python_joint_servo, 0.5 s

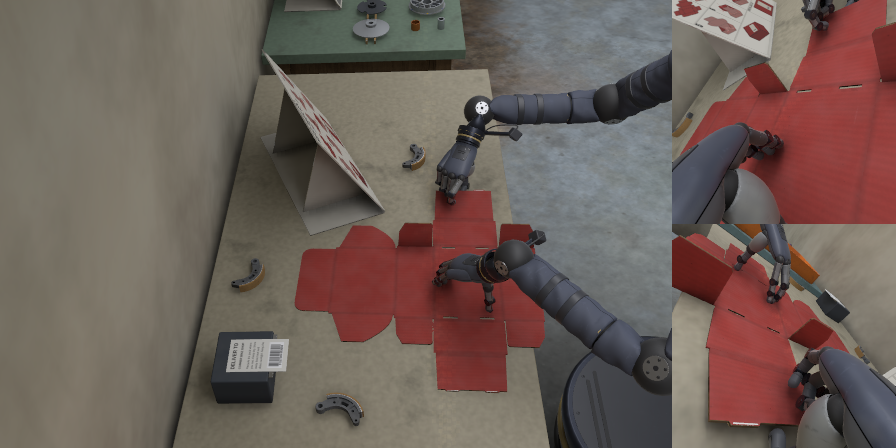R joints 23 34 -17 76 84 -68 -68, 558 -245 9, 11 23 -97, 42 87 26, 30, tips 16 16 107, 16 78 108, 6 43 74, -10 40 66, -21 39 60. L joints 35 25 -50 93 41 -60 2, 546 51 15, 3 -1 -100, -71 70 -3, 96, tips 15 10 123, 21 -106 124, 4 -106 125, -13 -107 122, -28 -104 102. Torso joints 700. Base. Camera 666 1131 1251, 10 -72 -69, -100 -7 -7
right.servo_j([0.407, 0.590, -0.288, 1.321, 1.464, -1.180, -1.183])
right.gripper.move(0.030)
right.move_thumb(0.016, 0.016, 0.107)
right.move_index(0.016, 0.078, 0.108)
right.move_middle(0.006, 0.043, 0.074)
right.move_ring(-0.010, 0.040, 0.066)
right.move_little(-0.021, 0.039, 0.060)
left.servo_j([0.616, 0.442, -0.880, 1.623, 0.708, -1.039, 0.036])
left.gripper.move(0.096)
left.move_thumb(0.015, 0.010, 0.123)
left.move_index(0.021, -0.106, 0.124)
left.move_middle(0.004, -0.106, 0.125)
left.move_ring(-0.013, -0.107, 0.122)
left.move_little(-0.028, -0.104, 0.102)
torso.move(0.700)
base.move(0.000, 0.000, 0.000)

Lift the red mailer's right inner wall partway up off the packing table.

right.servo_j([0.424, 0.578, -0.314, 1.400, 1.419, -1.177, -1.075])
right.move_index(0.016, 0.078, 0.107)
right.move_middle(0.006, 0.043, 0.075)
right.move_little(-0.021, 0.039, 0.059)
left.servo_j([0.617, 0.430, -0.892, 1.587, 0.717, -1.042, 0.025])
left.move_thumb(0.017, 0.008, 0.124)
left.move_middle(0.004, -0.108, 0.126)
